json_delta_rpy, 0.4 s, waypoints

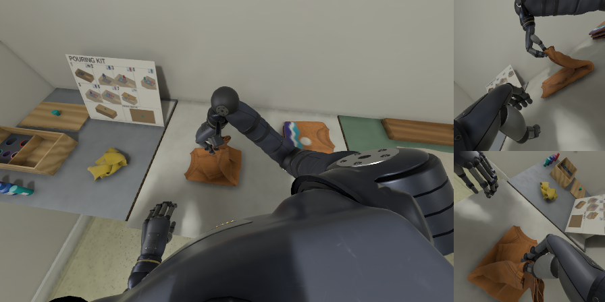R 393 -108 150, -15 -26 -95, 47 83 -30, 0, tips 16 41 126, 26 52 126, 5 50 126, -12 47 122, -28 49 109. L 249 112 77, 48 -22 -85, -77 35 -53, 47, tips 15 -16 124, 21 -77 125, 4 -78 125, -13 -78 122, -27 -80 110. Base. Head -25 60. Camera 111 -27 639, 45 -21 -87, -42 -91 0

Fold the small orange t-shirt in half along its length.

{"right": {"position": {"x": -0.3, "y": -0.8, "z": 0.9}, "rotation": {"roll": 0.2, "pitch": -0.3, "yaw": 0.0}, "thumb": {"thumb_x": 1.0, "thumb_y": 25.5, "thumb_z": -10.8}, "index": {"index_x": -5.5, "index_y": -14.8, "index_z": -6.3}, "middle": {"middle_x": 0.2, "middle_y": -7.1, "middle_z": -3.8}, "little": {"little_x": 0.1, "little_y": 0.0, "little_z": 0.0}}, "left": {"position": {"x": -0.3, "y": -0.3, "z": 0.3}, "grip": 0.48, "thumb": {"thumb_x": 0.2, "thumb_y": -0.4, "thumb_z": 0.0}, "index": {"index_x": -0.1, "index_y": 0.7, "index_z": 0.0}, "middle": {"middle_x": 0.0, "middle_y": -0.1, "middle_z": 0.0}, "ring": {"ring_x": 0.0, "ring_y": 0.6, "ring_z": 0.0}, "little": {"little_x": 0.1, "little_y": 0.0, "little_z": 0.0}}}
